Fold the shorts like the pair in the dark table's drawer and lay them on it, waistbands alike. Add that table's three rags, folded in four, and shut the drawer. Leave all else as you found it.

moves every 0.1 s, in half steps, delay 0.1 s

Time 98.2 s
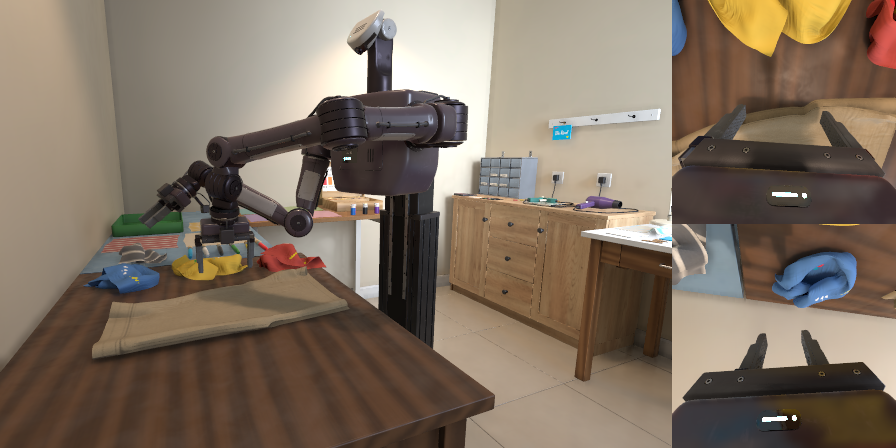C509 R363544510438561452566508425049e469550554 L429565480491597522592500539109e504481442

L504482500505500503500
hold
hold
hold
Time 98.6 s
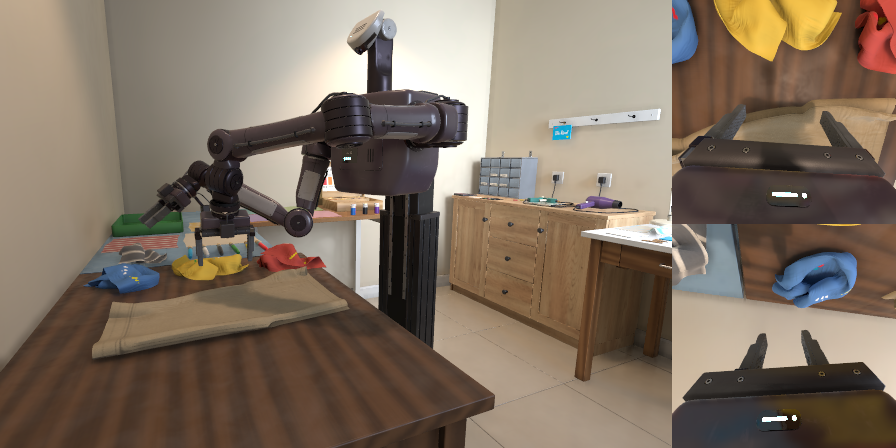C509 R363544510438561452566508425049e469550554 L429563480490597524592500539109e505480440

B499501499
B495505498
B490510495
B485515493
B480520490
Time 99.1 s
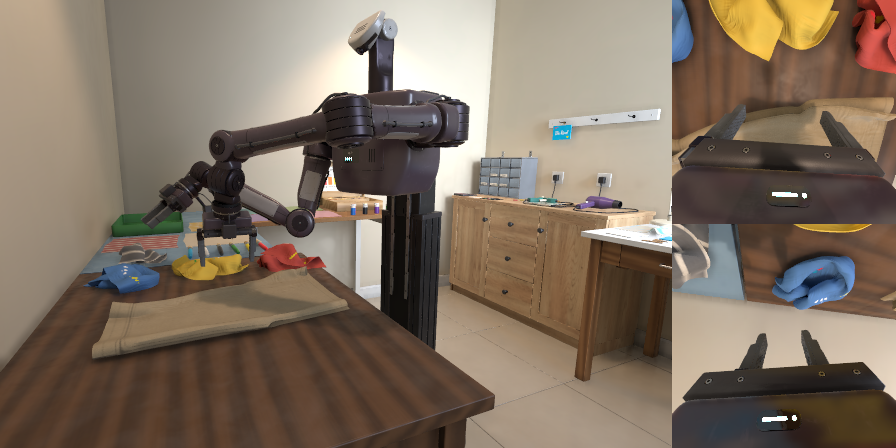C509 R368544513437561453565508424049e475550555 L433564482490597524593500538109e509480440

L505496498500500500500 B475525488
B471529485
B467533484
B464537482
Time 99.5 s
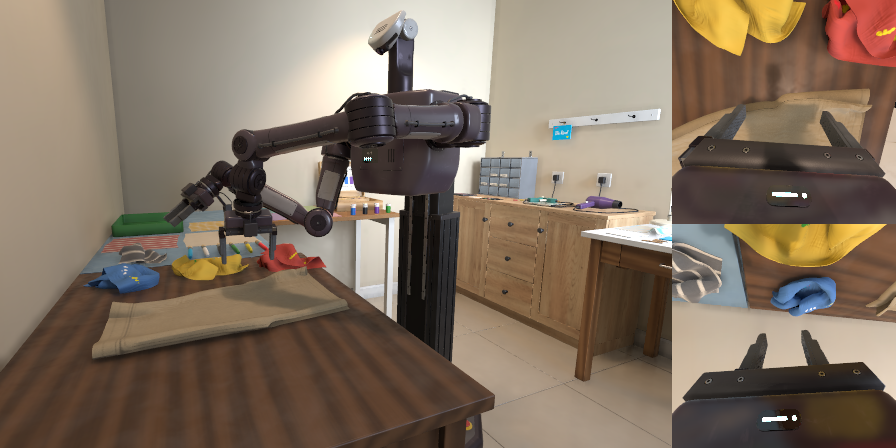C509 R383544519435561455562508422049e494550557 L447563485491597524594500534109e523480441

B460540480
B458543478
B455546478
B454548477
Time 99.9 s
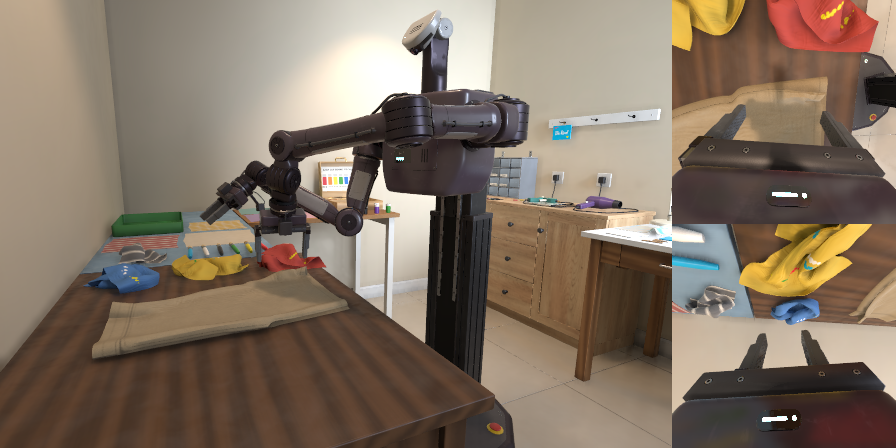C509 R408544528432561459557508418049e522550559 L470563490493597525596500528109e544480442

B453549476
B452549475
L502500501 B451550475
B451550476
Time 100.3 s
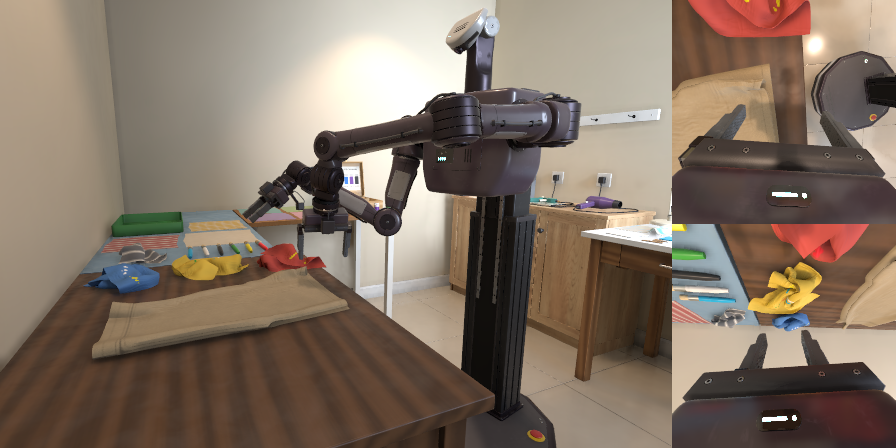C509 R442544537429561465550508414049e555550559 L501563495495597525598500520109e567480441

B452549476
B454547477
B456545477
B458543479
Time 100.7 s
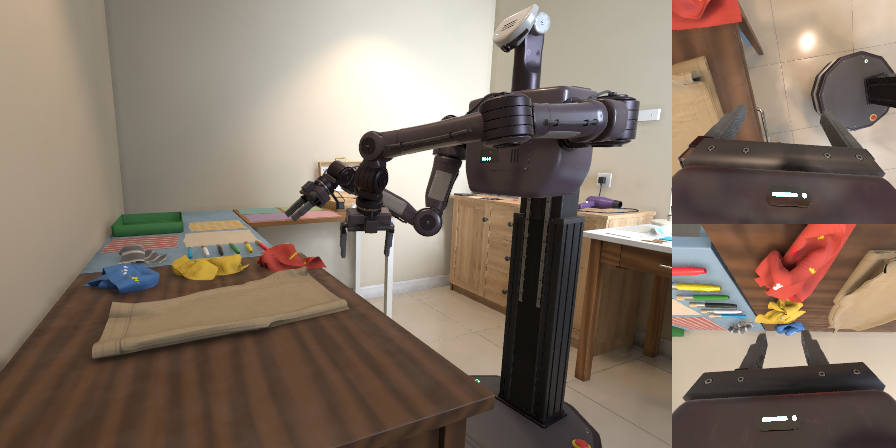C509 R469544542427561470544508410049e586550557 L525563496496597526599500513109e590480438

B460540480
B464537482
B467533483
B471529486
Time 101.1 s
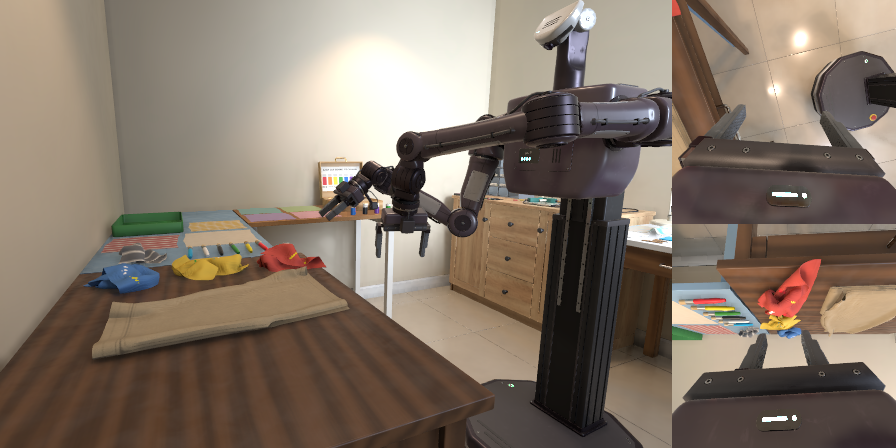C509 R494544546425561474538508408049e611550553 L547563496498597526600500507109e608480434

B476525488
B481520490
B485515492
B490510495
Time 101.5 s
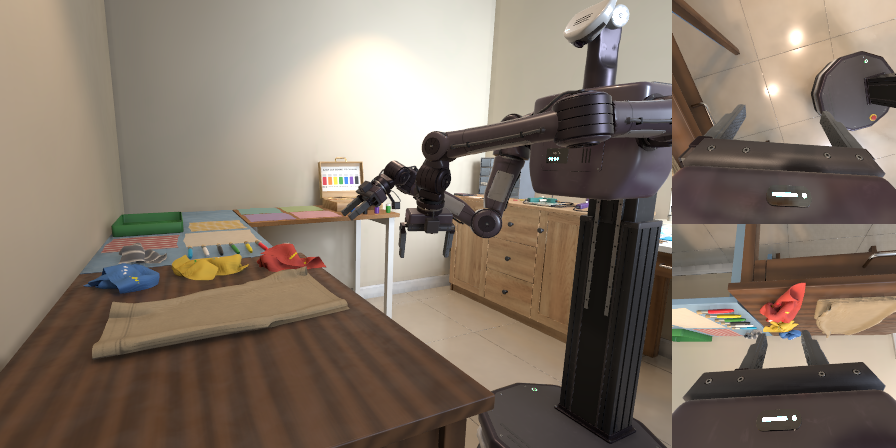C509 R509544547424561477535508407049e624550551 L560563495499597526600500504109e617480432

B495505498
hold
hold
hold
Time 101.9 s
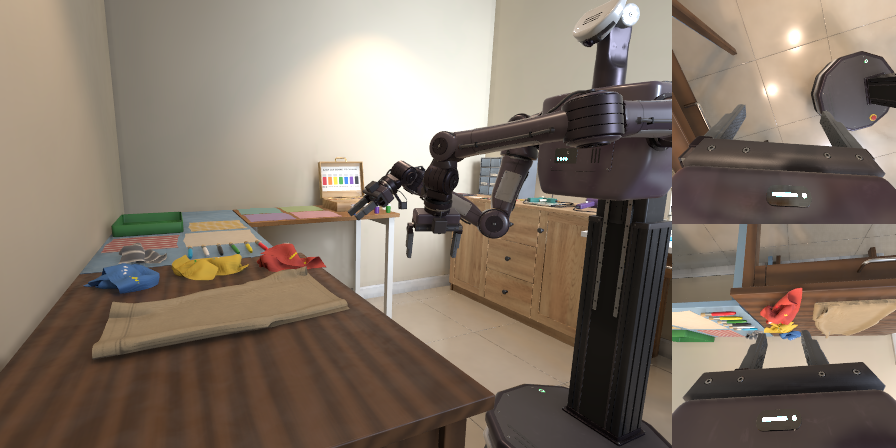C509 R512544547424561477534508406049e626550550 L562563495499597526600500503109e619480431

hold
hold
hold
hold
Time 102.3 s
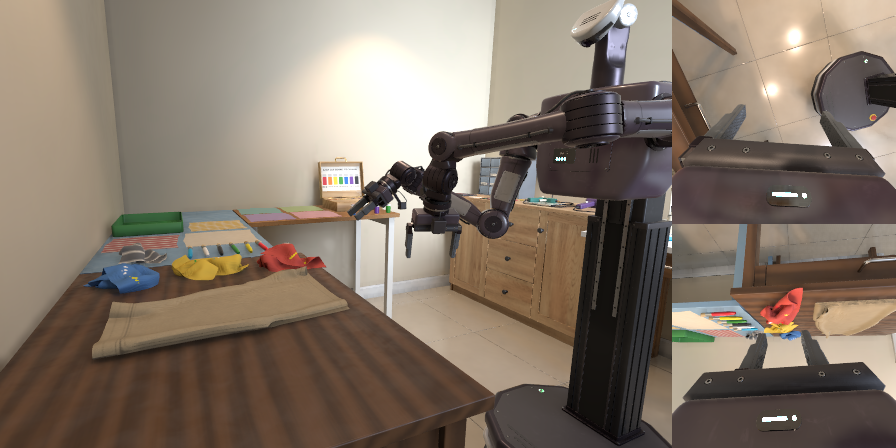C509 R512544547424561477534508406049e626550550 L562563495499597526600500503109e619480431

hold
E503495
E509485
E513478
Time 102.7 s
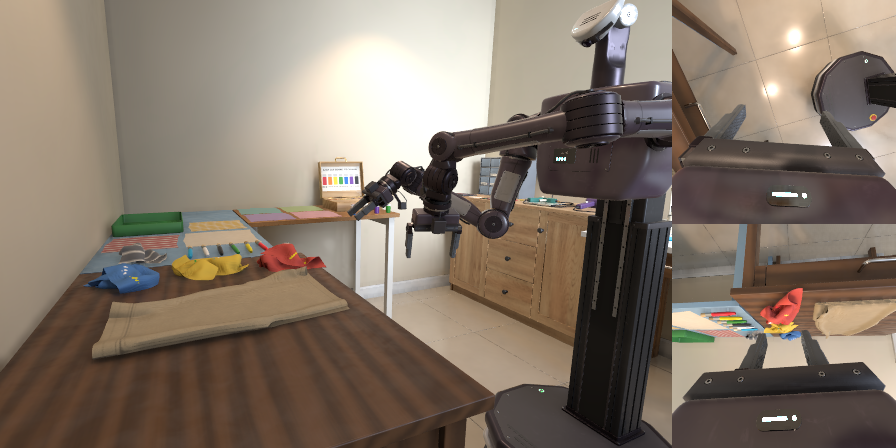C509 R512544547424561477534508406049e626550550 L562563495499597526600500503109e619480431

E511482
hold
hold
hold
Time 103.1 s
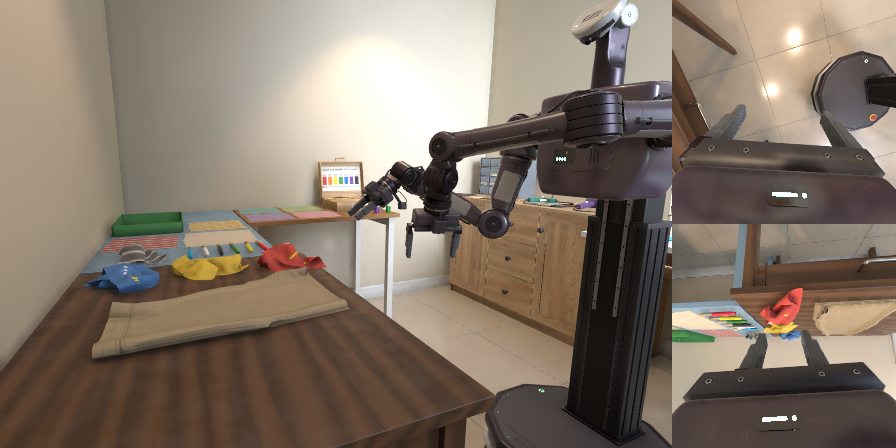C509 R512544547424561477534508406049e626550550 L562563495499597526600500503109e619480431

hold
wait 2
R505502493496502499500 L503496482500498500500
R509508485490506500500 L505494464500494500497
R510512478484508499500 L504492446498492500500
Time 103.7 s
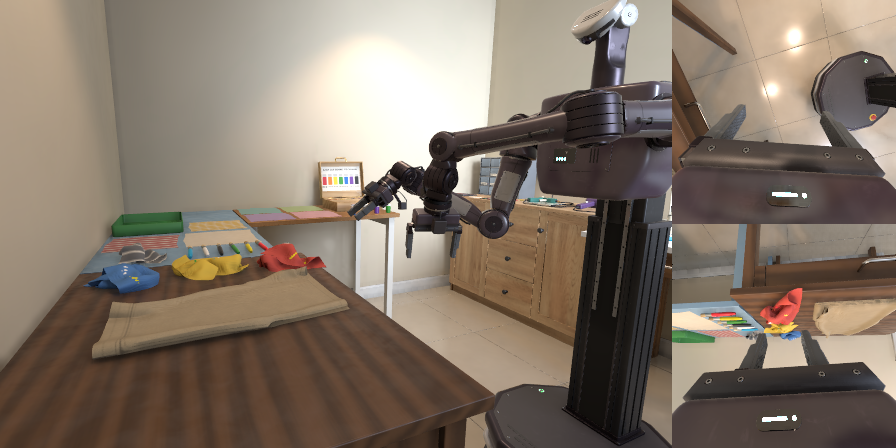C509 R512545546424561477533505406049e628551549 L562563493499597526600500504109e620480428

R512516472480508500500 L506492436498492500500
R512522470476510499500 L506492428498490500500
R512524468476512499500 L506492426496488499500
R511526463476512499500 L506492426496488499494
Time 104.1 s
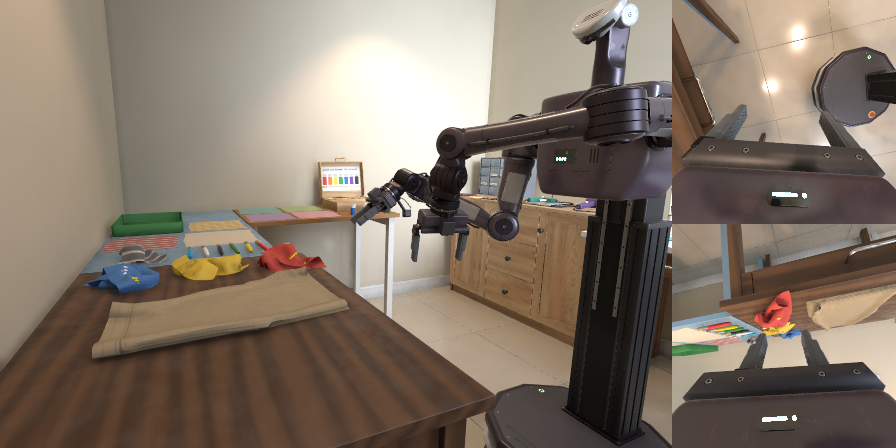C509 R515550539423557472525487404049e636552546 L563561476497597523599500513106e624479417

R511526463474512497500 L506492428498488500491
R511524463474512497500 L503492431498488500500
R511526463476512499500 L505492434496488499497e517480473
R511526463476512499500e532500490 L506492438496488499500e517480475
